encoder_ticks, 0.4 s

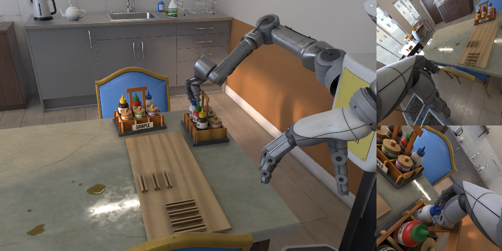R joints 67 92 -90 115 54 -83 110, 536 -586 142, -17 -8 -98, 42 -91 0, 26, tips 15 29 134, 26 72 136, 7 70 135, -11 46 60. L joints 21 86 26 130 103 -93 25, 454 399 428, 0 0 -100, -91 42 0, 104, tips 9 10 133, 25 -112 135, 7 -113 135, -11 -113 131. Torso joints 674. Base. Camera 694 829 763, -8 -88 -47, -100 8 1
2809,3093,1025,3357,2667,1108,3296,26,15,29,134,26,72,136,7,70,135,-11,46,60,2286,3029,2348,3524,3224,993,2336,104,9,10,133,25,-112,135,7,-113,135,-11,-113,131,674,0,0,2048

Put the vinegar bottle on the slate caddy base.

2845,3117,1057,3358,2707,1077,3240,41,14,23,134,26,79,136,7,79,135,-11,45,67,2286,3029,2347,3524,3224,993,2337,104,9,10,133,25,-112,135,7,-113,135,-11,-113,131,674,0,0,2048
